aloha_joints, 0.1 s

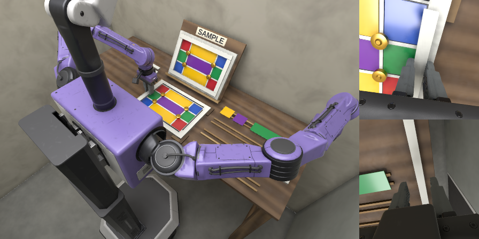R joints 112 58 56 54 -40 -103 23, 565 -554 95, 0 0 -100, 2 -100 0, 38. L joints 129 55 44 131 -59 -79 90, 378 197 36, 0 -1 -100, -3 100 -1, 19. Torso joints 696. Base. Camera -131 -449 819, 47 40 -79, 65 -76 0
[2.249, 0.953, 0.773, 2.294, -1.027, -1.374, 1.571, 0.20, 1.959, 1.006, 0.976, 0.937, -0.693, -1.792, 0.393, 0.40, 0.696, 0.000, 0.000, 0.000]

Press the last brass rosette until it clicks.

[2.247, 0.954, 0.771, 2.292, -1.030, -1.372, 1.569, 0.36, 1.958, 1.004, 0.976, 0.935, -0.692, -1.793, 0.392, 0.40, 0.696, 0.000, 0.000, 0.000]
